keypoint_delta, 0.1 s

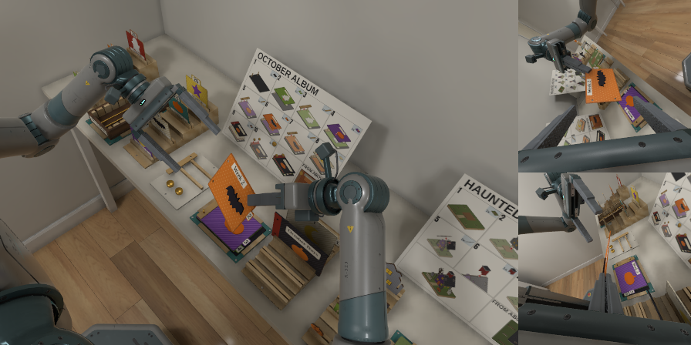R 24 680 471, -68 63 37, 73 57 38, 1. L -118 667 604, 71 54 -45, -69 67 -27, 128. Base. Camera 922, 4 78 63, 100 -5 0

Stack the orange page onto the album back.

R495507524494486507485485499 L535519474507497500500488493 B500500500
